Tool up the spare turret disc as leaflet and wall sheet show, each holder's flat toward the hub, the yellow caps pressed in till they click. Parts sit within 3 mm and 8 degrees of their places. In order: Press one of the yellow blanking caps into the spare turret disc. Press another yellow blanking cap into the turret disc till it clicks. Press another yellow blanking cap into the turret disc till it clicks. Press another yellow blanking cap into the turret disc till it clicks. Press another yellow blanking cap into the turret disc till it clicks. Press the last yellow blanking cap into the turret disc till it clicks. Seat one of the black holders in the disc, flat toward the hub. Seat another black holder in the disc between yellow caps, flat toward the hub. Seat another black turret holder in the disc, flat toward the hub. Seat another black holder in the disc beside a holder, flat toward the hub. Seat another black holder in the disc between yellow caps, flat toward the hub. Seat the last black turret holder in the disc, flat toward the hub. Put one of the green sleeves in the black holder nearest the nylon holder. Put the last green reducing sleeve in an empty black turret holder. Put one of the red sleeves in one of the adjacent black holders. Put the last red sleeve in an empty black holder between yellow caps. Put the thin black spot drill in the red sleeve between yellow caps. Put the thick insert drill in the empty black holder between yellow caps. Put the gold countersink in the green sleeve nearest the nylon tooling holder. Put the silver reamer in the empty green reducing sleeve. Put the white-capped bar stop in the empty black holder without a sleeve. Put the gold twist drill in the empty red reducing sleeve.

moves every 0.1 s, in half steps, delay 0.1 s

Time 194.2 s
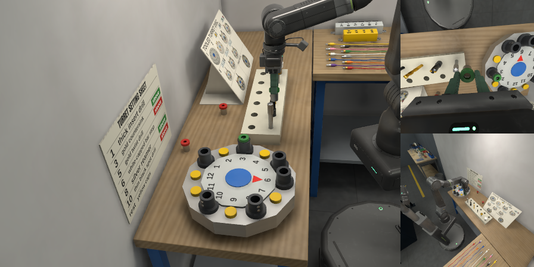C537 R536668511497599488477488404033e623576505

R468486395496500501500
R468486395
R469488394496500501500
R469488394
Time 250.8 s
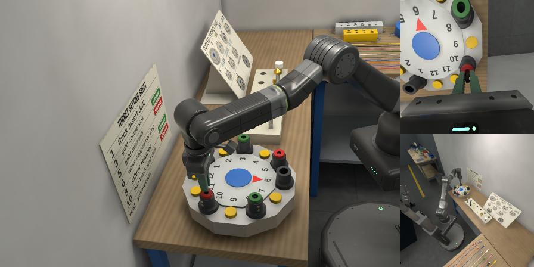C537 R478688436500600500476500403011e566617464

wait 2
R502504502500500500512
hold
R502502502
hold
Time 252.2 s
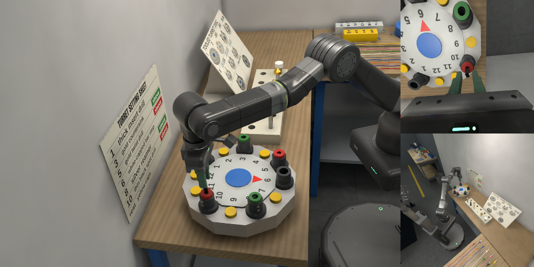C537 R479680436500600500476500403023e568613466

R542448576
R550474591
R553492597
R555500598
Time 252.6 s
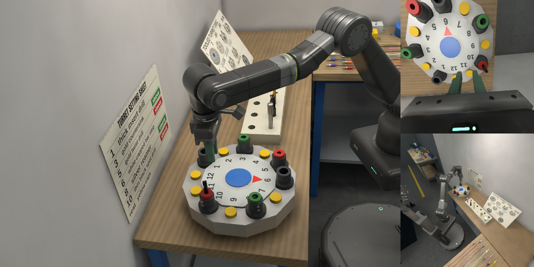C537 R488671453500600499476499403041e579598478

R555506596
R555508596
R555508596
R555508594
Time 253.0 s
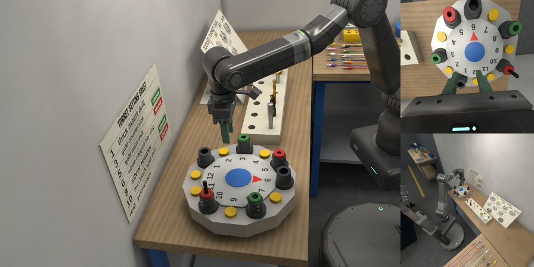C537 R502673477500600499476499403041e590588489

R553510595
R553510597
R555508596
R555508594
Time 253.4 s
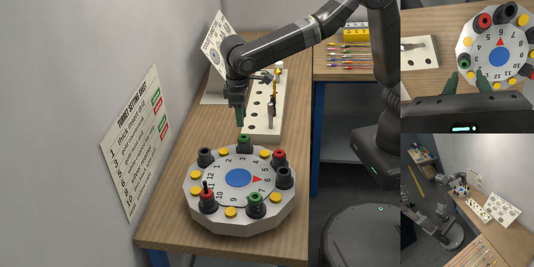C537 R513676498500600499476499403041e599583498

R555510594
R555510594
R555508594
R555510594
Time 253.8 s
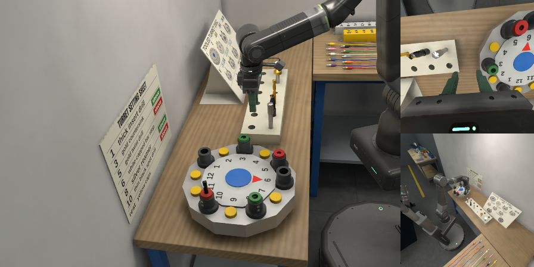C537 R525678519500600499476499403041e607580505

R555512594
R552512593
R549518587
R545524578
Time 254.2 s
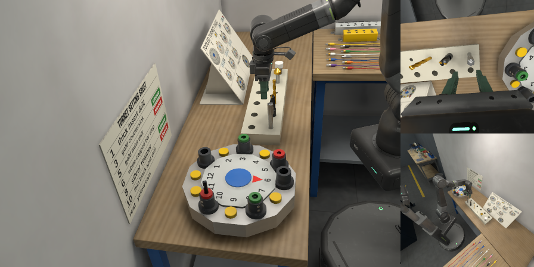C537 R535681538500600499476499403041e612578511

R533530554
R519532530
R509520512
hold
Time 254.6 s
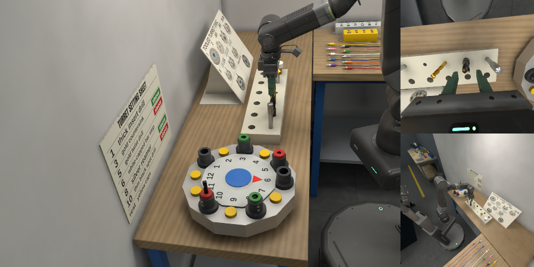C537 R541688548500600499476499403041e610579514

hold
R502500498
hold
R502512498
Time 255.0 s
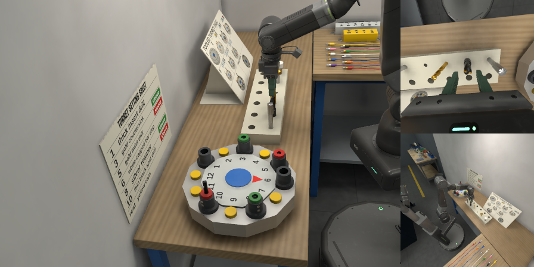C537 R541688548500600500476500403041e610579514

R500536498
R500552498
R500552498502500502500
R502546498
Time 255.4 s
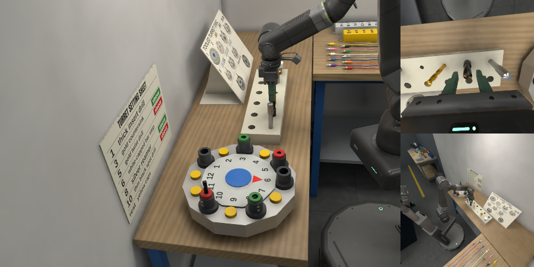C537 R541698548500600500476500403041e605581515

R502538498
R502528500500500500460
R502514500
R502504500
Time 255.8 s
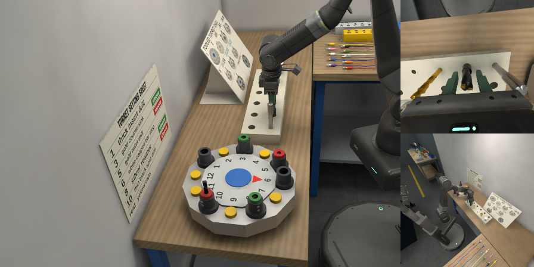C537 R541704548500600501476501403039e600583516

hold
hold
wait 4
R503500497
hold
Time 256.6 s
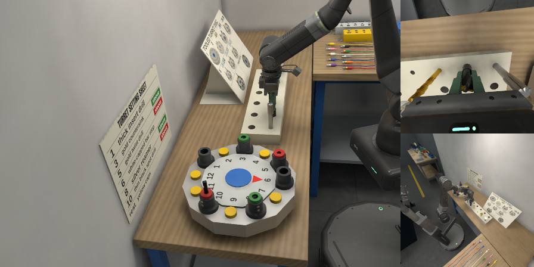C537 R541704548500600501476500403020e601582516

hold
R502500498
hold
R502498498
R502484498
R502466498
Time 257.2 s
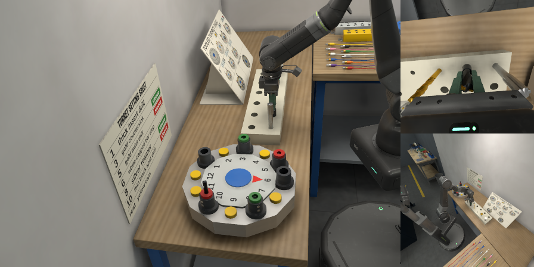C537 R541704548500600501476501403020e601582515

R502446498
R499436494
R478432474496500501500
R454438453494500501500
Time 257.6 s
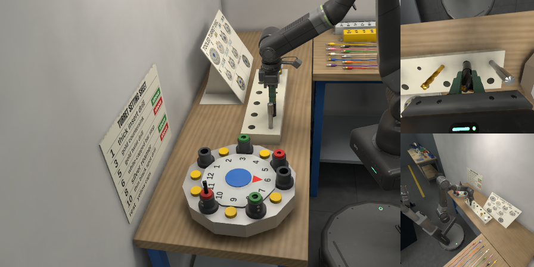C537 R539691545500600500476500403020e608580513

R439454438494500501500
R433468431495500503500
R430474428495500503500
R430478428492500502500
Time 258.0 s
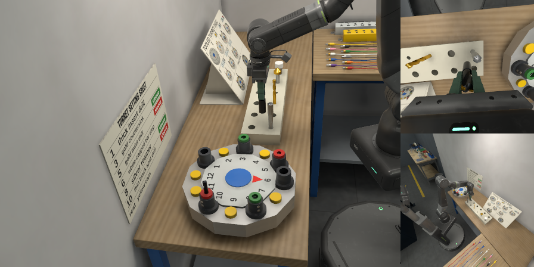C537 R526684533499600496476496403020e603581509

R428480428492500502500
R428480428493500504500
R430478428495500503500
R430478428495500503500
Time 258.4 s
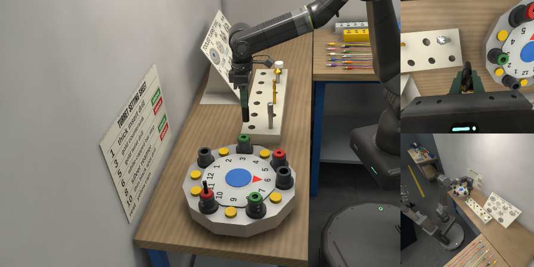C537 R508679515497600491476490403020e594585505

R430478428493500504500
R430478428492500502500
R430480428492500502500
R430484430493500504500
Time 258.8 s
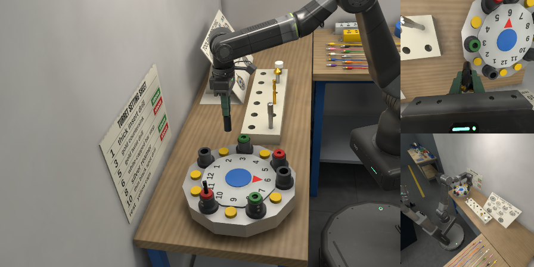C537 R494675501496599486477486404020e583591500

R436490435495500503500
R443498441
R459510456496500501500
R476518475
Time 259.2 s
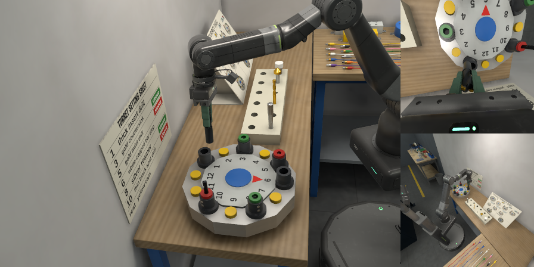C537 R480675487495598483477483404020e573599495

R490512492
R500502498
hold
hold
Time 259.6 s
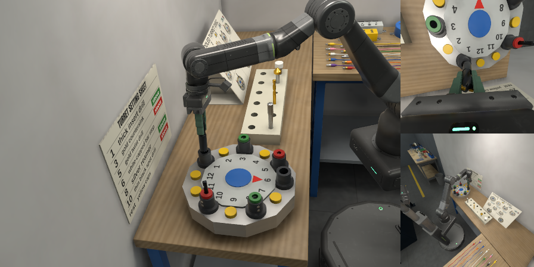C537 R478677485495598482477481405020e572600494

hold
hold
R502496502
R503496503
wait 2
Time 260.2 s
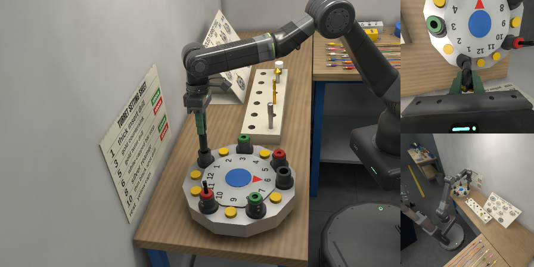C537 R478677485495598482477481405020e572600494

hold
R502504502500500502500
R500512502
R503508503
R503502505
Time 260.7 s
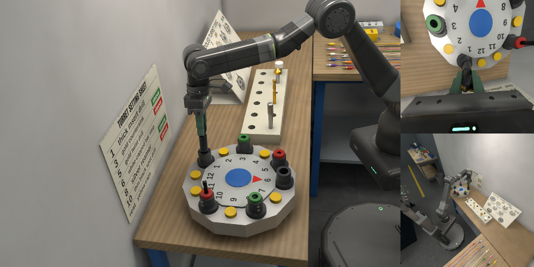C537 R477679485495598482477482404020e572600494

R503498505
R503498505
R503500503
R502502502504500499500
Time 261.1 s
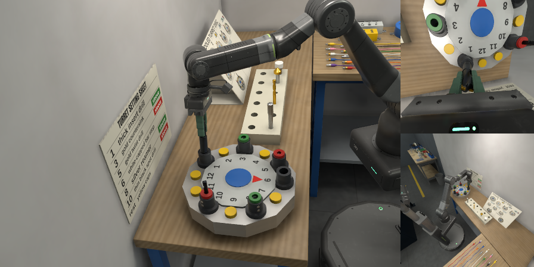C537 R478680486494598481477481405020e572600495

R502502498510500498500
R501500496514500497500
R501500494518500496500
R500500492518502496500
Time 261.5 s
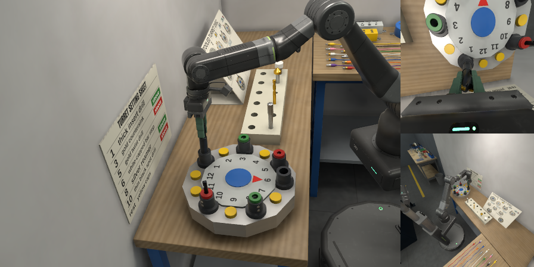C537 R477681485496599488477488404020e570602492

R500502492516500496500
R500500492514500497500
hold
R501498498502500501500
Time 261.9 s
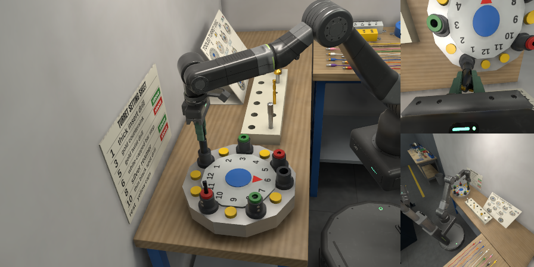C537 R477681483499600500476500403020e568604488

hold
hold
hold
hold
hold
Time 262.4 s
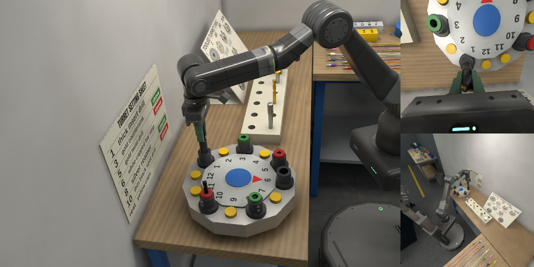C537 R477682483498600500476500403020e569604488

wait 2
R502512500
R502528500
R502532500
R502526500
R502514500
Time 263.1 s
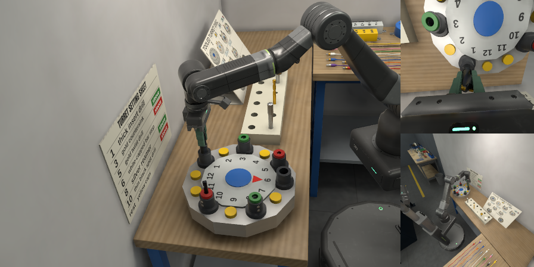C537 R477688483498600500476500403020e567605488

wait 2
R502504500500500500514
R502502500
hold
R502500500
hold
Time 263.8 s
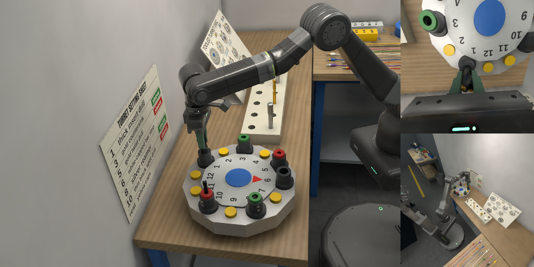C537 R477688483498600501476500403020e567605488

R502496500
R502478500
R502456500
R502438502
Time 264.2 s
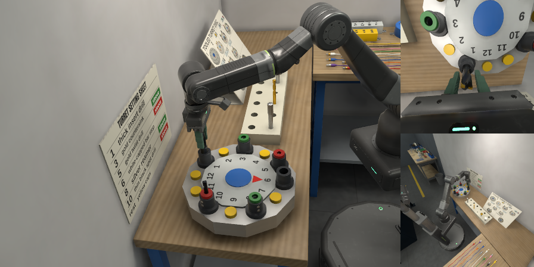C537 R477682483498600500476500403034e568604488

R505426505
R518424525
R534432550500500498516
R545456572
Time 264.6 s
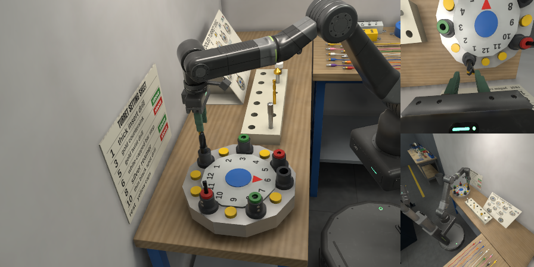C537 R482667490499600500476500403034e573599491

R554482584
R557498587
R559506587
R557512587
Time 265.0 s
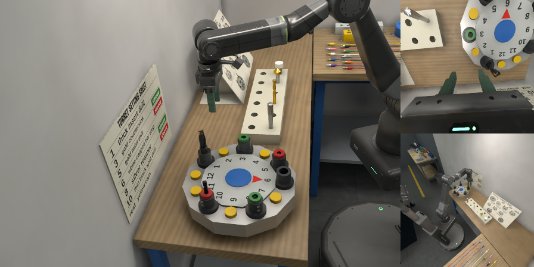C537 R494667510499600500476500403050e584591500

R557514587
R557514587
R557514587
R557516587
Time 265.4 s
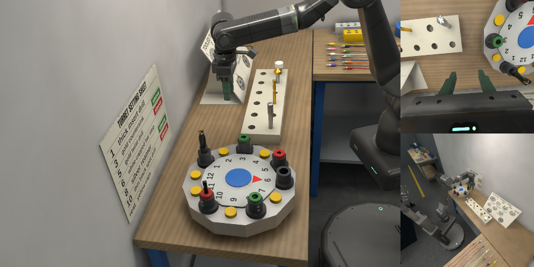C537 R505671527499600500476499403050e592586507

R557516587
R557516585
R559514585
R559514587
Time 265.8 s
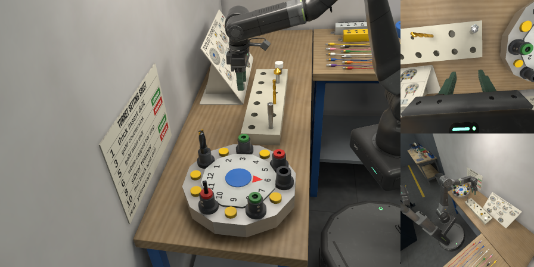C537 R517675546499600500476499403050e598583514

R557516587
R557516585
R559516585
R557514585
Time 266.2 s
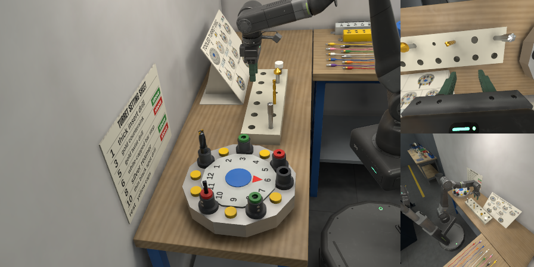C537 R531679568499600500476499403050e602583521

R557516585
R557516585
R557516585
R557516585
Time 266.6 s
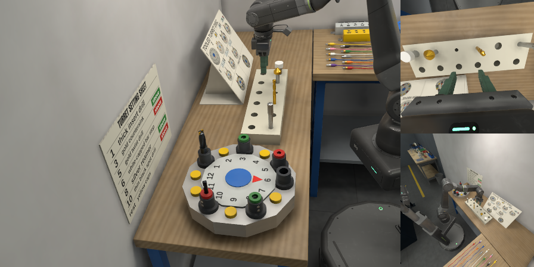C537 R541682585499600500476499403050e604583529

R556520584
R552526576
R544528568
R531532546
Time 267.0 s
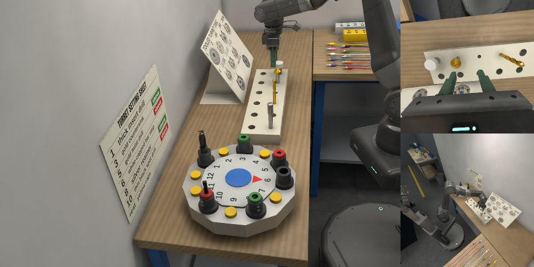C537 R553688603499600500476499403050e604586538

R518532525
R510520508
R504504501
hold
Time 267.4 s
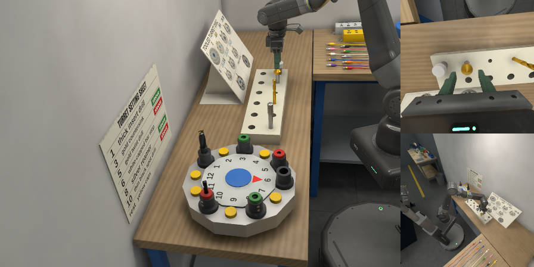C537 R555693606499600500476500403050e603588541

hold
hold
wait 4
R500524498500500498500
R500550498
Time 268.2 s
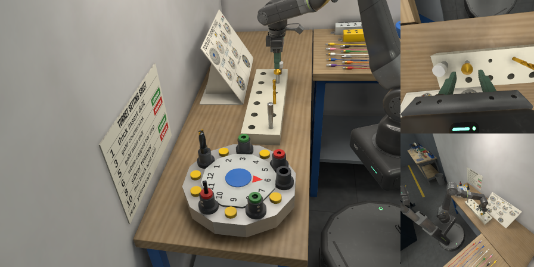C537 R555696606500600500476500403050e602588542

R502554498
R503542497500500500466
R502524498
R502510498
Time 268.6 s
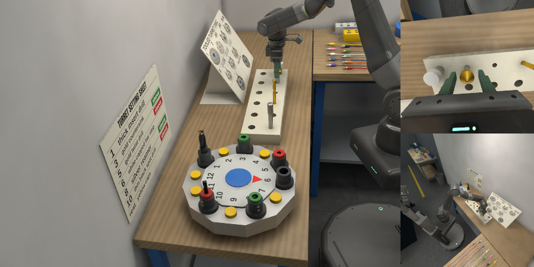C537 R555704606500600500476500403040e598591545

R502502498
hold
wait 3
R502484498
R502466498
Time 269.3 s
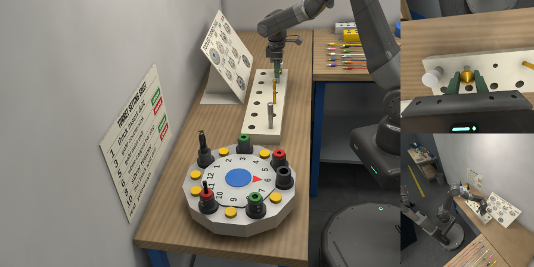C537 R555704606500600500476500403031e598591545

R502446500
R502432498
R497414486
R492404473498500500500
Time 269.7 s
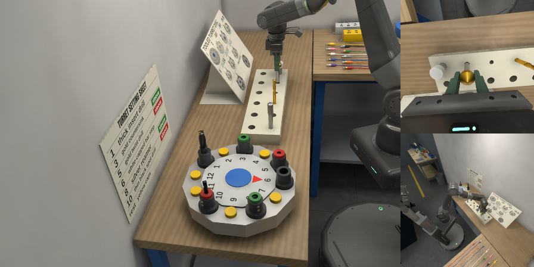C537 R555692606500600500476500403031e603587540

R483408453496500501500
R474422432494500501500
R467440417
R464454408496500501500
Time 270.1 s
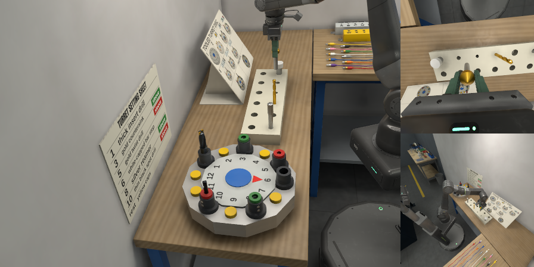C537 R549672592499600497476497403031e609582529

R463466402494500501500
R461476400494500501500
R461484400494500501500
R462490398494500501500
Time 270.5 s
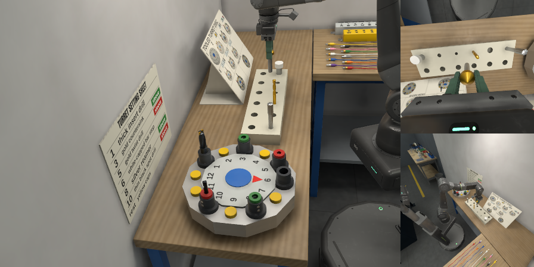C537 R541667573499600494476494403031e611579521

R462494396494500501500
R460498398494500501500
R460500398494500501500
R460502398494500501500
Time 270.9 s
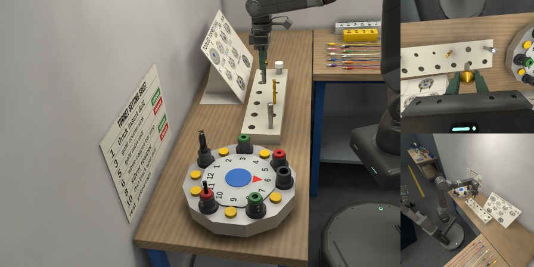C537 R531666548498599490476490403031e611579514

R462502398495500503500
R462502398495500503500
R460502398494500501500
R458504399494500501500
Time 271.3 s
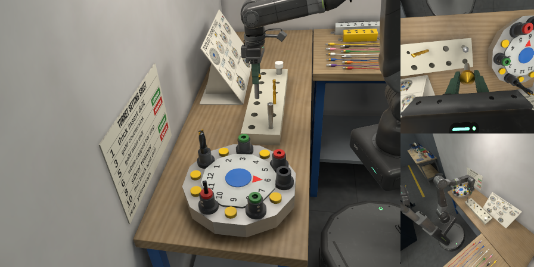C537 R523667528497599487476486404031e608579509

R460504398
R463506400494500501500
R464512406
R467518417496500501500
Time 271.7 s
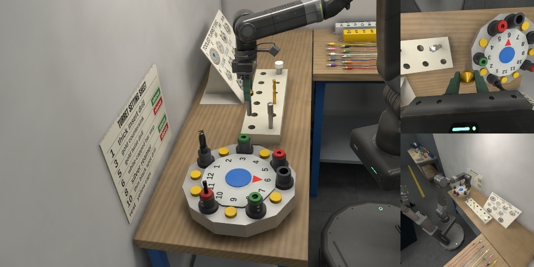C537 R514669506497599483477483404031e603581503

R476526442497500503500
R488528466
R497518486
hold
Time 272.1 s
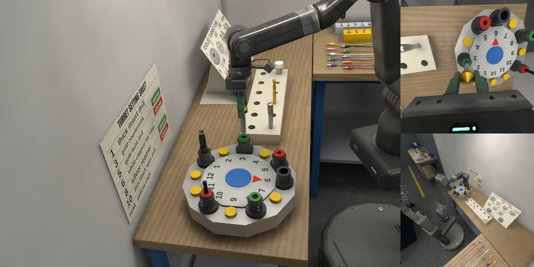C537 R510674495496598482477481405031e599583500

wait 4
R502498502
hold
hold
hold
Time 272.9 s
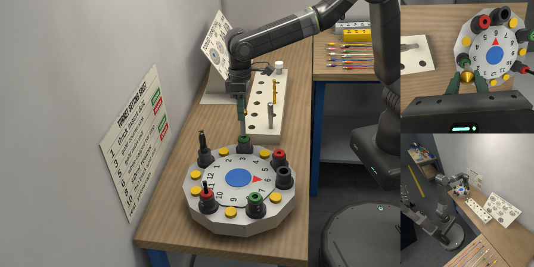C537 R510675495496598482477481405031e599583500

R502506502
R502516502
R503512503
R505502505
R505498505
